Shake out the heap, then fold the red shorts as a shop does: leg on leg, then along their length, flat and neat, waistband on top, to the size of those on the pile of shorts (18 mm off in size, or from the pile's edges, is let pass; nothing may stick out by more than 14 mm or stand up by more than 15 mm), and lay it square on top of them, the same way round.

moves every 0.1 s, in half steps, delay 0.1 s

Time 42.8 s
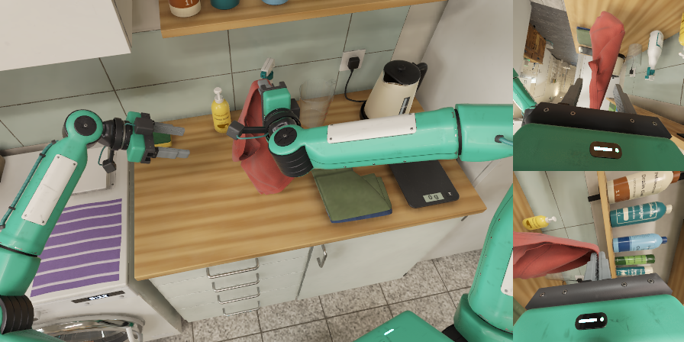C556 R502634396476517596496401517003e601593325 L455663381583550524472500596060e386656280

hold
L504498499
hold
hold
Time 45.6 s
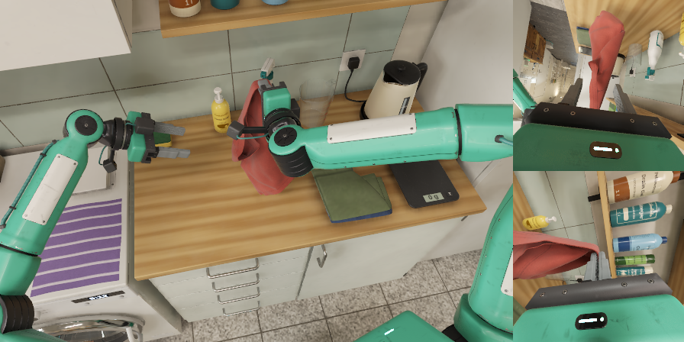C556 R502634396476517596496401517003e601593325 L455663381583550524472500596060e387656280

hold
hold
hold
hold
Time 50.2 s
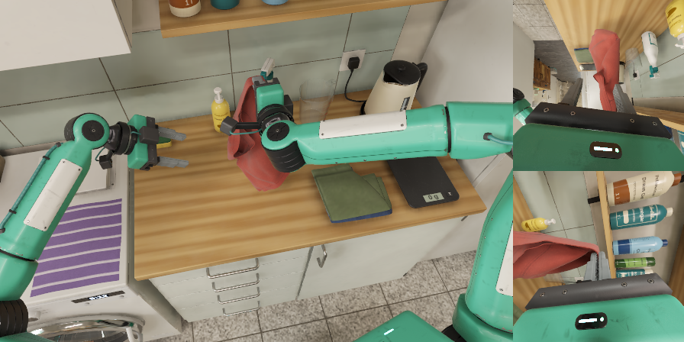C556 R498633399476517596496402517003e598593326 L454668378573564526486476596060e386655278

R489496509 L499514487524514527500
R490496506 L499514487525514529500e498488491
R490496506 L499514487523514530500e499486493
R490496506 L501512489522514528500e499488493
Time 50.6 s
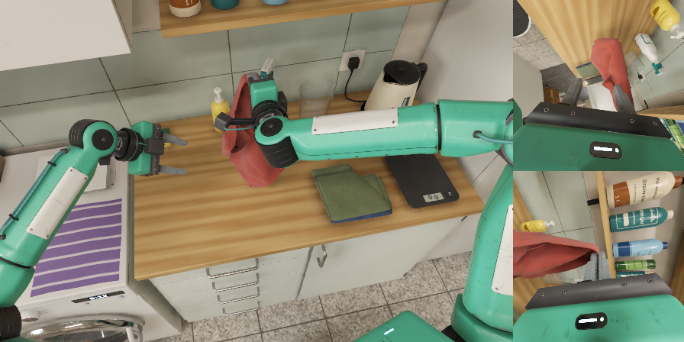C556 R495633401476517596496401517003e595594327 L453671375561573531503458591060e385653275

R491496508 L501514489522514528500
R491496508 L501514492524514527500
R492496507 L499510493525514529500
R491496505 L499510493523514530500
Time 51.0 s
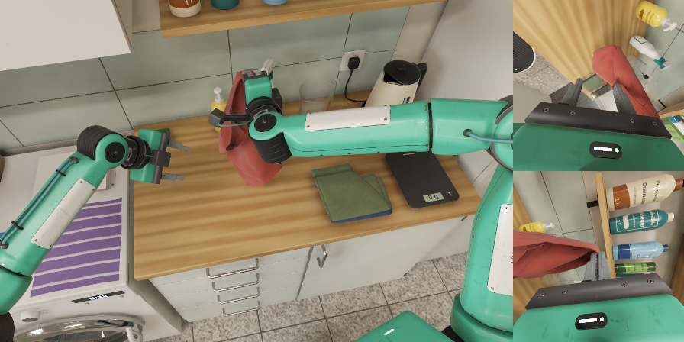C556 R493633403476517596496402517003e592594328 L453674374550578538522446581060e384651273

R491496505 L500510494522514528500
R491496505 L502510496522514528500
R492498507 L502508496524514527500
R492498507 L502506496524514527500
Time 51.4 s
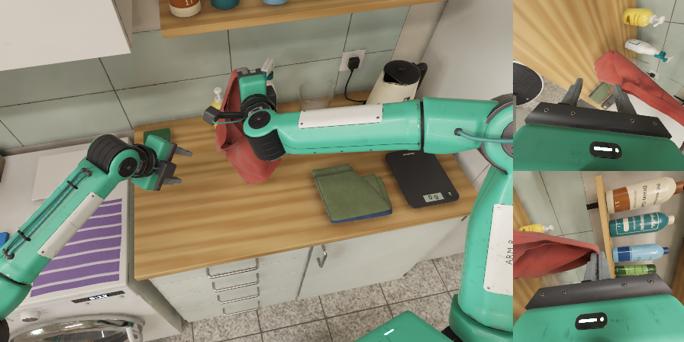C556 R490633405476517596496401517003e590595328 L452677373539580546540441570060e383650271

R491498505 L500506497525514529500e498494491
R491498505 L502506499523514530500
R491496505 L504506499523514530500
R494496505 L507506499524514527500
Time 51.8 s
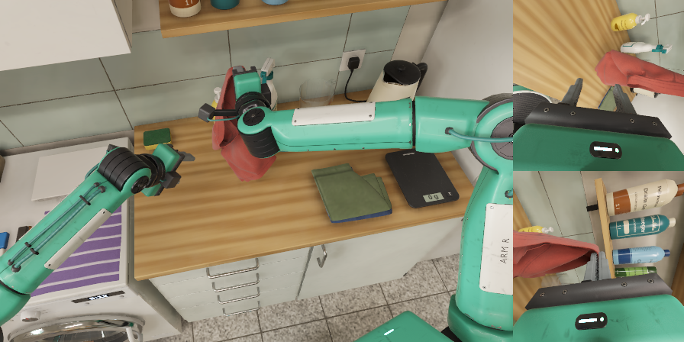C556 R488633406476517596496401517003e587596329 L452678373528578556559440554060e382649268

R493498504 L508506501524514527500
R493498504 L511506501522512528500
R491496505 L514504501522514528500e504494505
R494498505 L515502502524514527500e504494505
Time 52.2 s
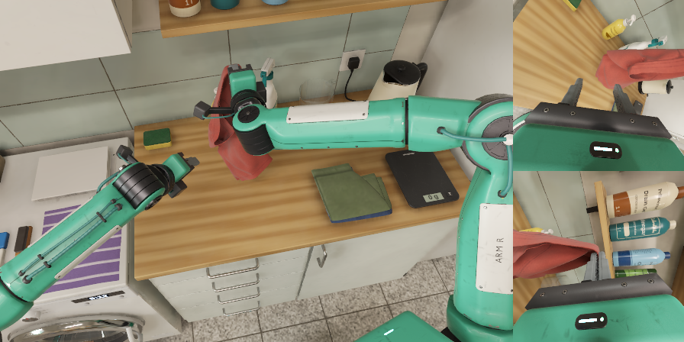C556 R485632408476517596496401517003e585597330 L453680373518571568577447536060e382649268

R493498504 L517502504525514529500
R493498504 L520502504525514529500
R493498504 L520504504522514528500
R494496505 L520502504524514527500
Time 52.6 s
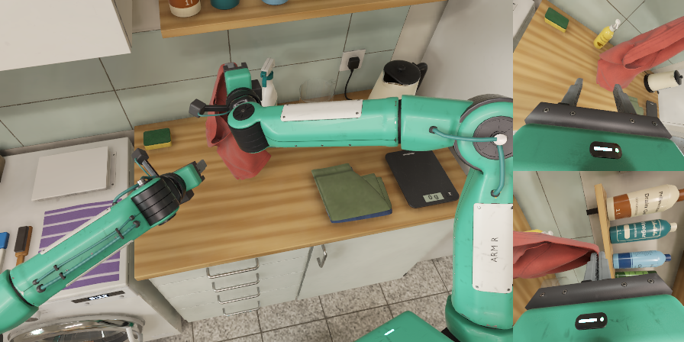C556 R483633409476517596496401517003e583597330 L456681374512563577588458520060e382649268

R495496504 L522500504524514527500
R494496502 L525500505524514527500
R493498501 L527500506523514530500
R493498504 L527500506524514527500e509504519
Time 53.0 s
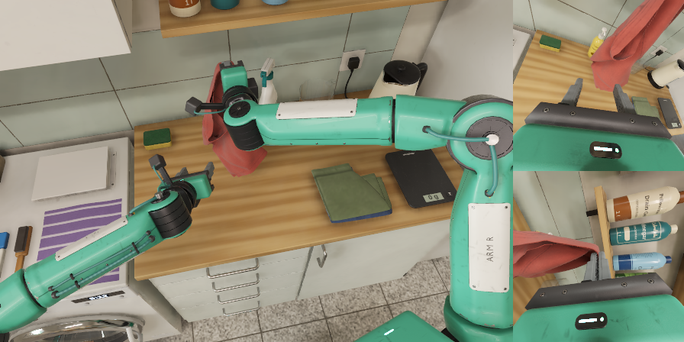C556 R481632411476517596496401517003e581598331 L461682376509549586597477503060e383650271

R495498504 L527500506522512526500
R497496503 L522498504520510523500
R497498500 L520500504516510518500
R499498498 L513498502511506512500
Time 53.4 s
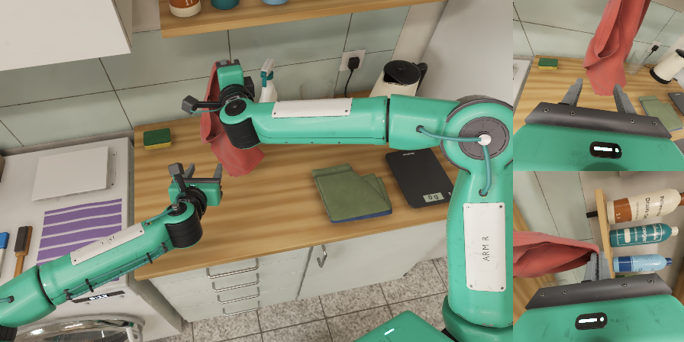C556 R480632412476517596496401517003e579599331 L465682377509538592600495492060e384651274

L508498501507504508500
R502496499 L507498499504502505500
hold
L503498497
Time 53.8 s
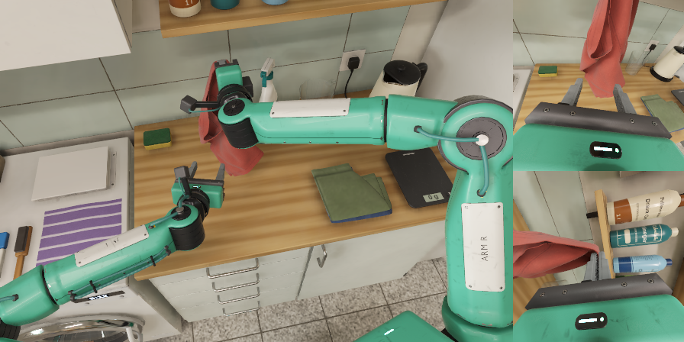C556 R479633412476517596496401517003e578599332 L467682378510534594599500490060e385653276

hold
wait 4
R507496499
hold
R507498499
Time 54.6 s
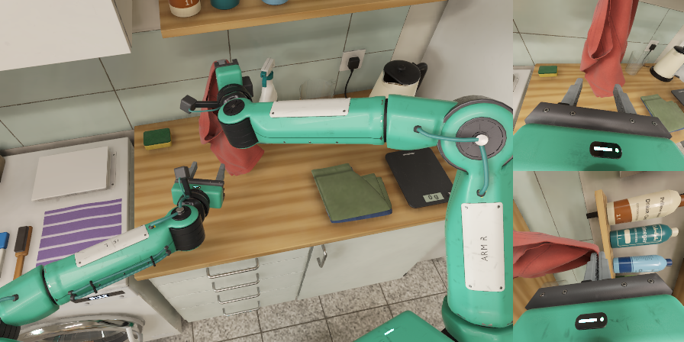C556 R479633412476517596496401517003e578599332 L467682378510534594599500490060e385653276

R506498498
hold
hold
hold
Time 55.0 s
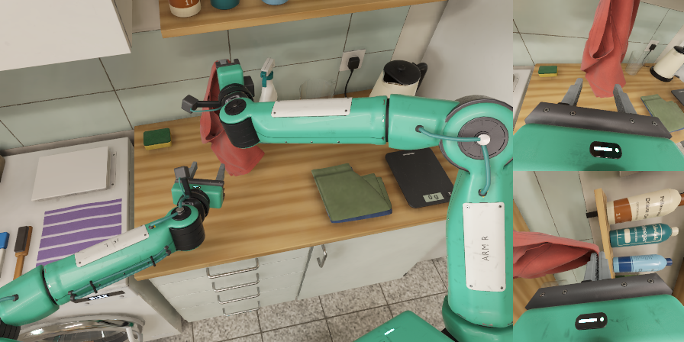C556 R480633412476517596496401516003e579599332 L467682378510534594599500490060e385653276

hold
hold
hold
hold
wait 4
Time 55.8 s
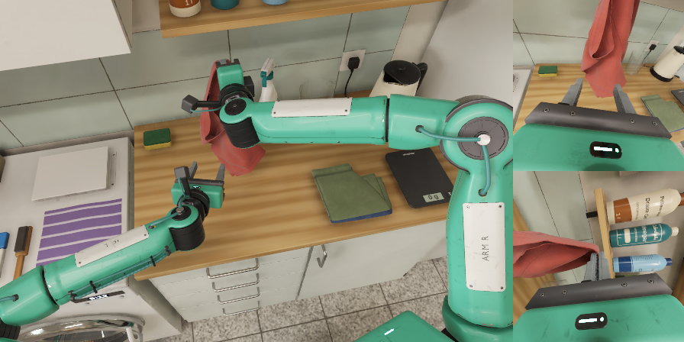C556 R480632412476517596496401517003e579599332 L467682378510534594599500490060e385653276

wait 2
L507484520500494500495
L513468542500488500500
L518462554500484500500e543466555
L516462555500484500500e544470554
